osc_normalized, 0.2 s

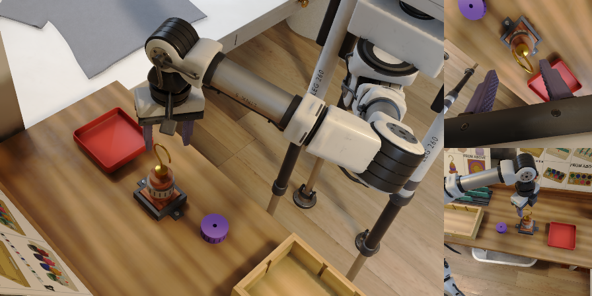R 648 -214 1029, 0 0 -100, 80 -60 0, 58. Base. Camera 1128 185 1784, -55 -32 -77, -62 78 12

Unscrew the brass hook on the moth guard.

[0.038, -0.017, -0.214, 0.008, 0.009, 0.019, -0.05, 0.000, 0.000, 0.000]
